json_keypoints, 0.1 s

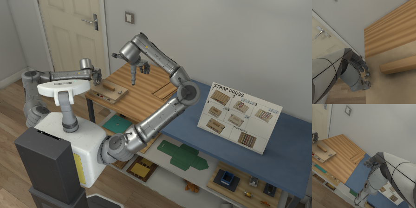R 482 -120 404, -1 0 -100, 100 -5 -1, 104, tips 9 -10 133, 25 112 135, 7 113 135, -11 113 131. L 746 340 54, 0 0 -100, -98 -19 0, 35, tips 13 -19 134, 26 -69 136, 7 -70 135, -11 -43 71. Base. Camera -612 -669 1258, 71 28 -65, 40 -92 4
{"right": {"points": [483.1, -120.2, 524.1, 420.2, -116.7, 404.6, 543.7, -123.4, 403.5], "thumb": [8.8, -10.0, 133.1], "index": [24.9, 112.3, 134.9], "middle": [6.5, 112.7, 135.3], "ring": [-11.4, 113.1, 131.3]}, "left": {"points": [746.1, 340.5, 173.5, 719.3, 335.0, 53.5, 773.5, 345.2, 53.6], "thumb": [13.4, -18.6, 133.8], "index": [25.9, -69.4, 135.5], "middle": [7.0, -70.3, 135.2], "ring": [-10.6, -43.5, 70.9]}, "base": [0.0, 0.0, 0.000]}

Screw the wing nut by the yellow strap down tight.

{"right": {"points": [483.2, -120.2, 524.0, 420.4, -116.8, 404.5, 543.9, -123.5, 403.4], "thumb": [8.8, -9.9, 133.1], "index": [24.9, 112.2, 134.9], "ring": [-11.4, 113.0, 131.4]}, "left": {"points": [742.6, 339.0, 173.3, 719.9, 334.5, 53.3, 765.5, 342.6, 53.3], "thumb": [13.3, -21.6, 133.8], "index": [25.9, -67.5, 135.5], "middle": [7.0, -68.3, 135.2], "ring": [-10.6, -43.5, 71.9]}, "base": [-0.1, -0.2, 0.000]}
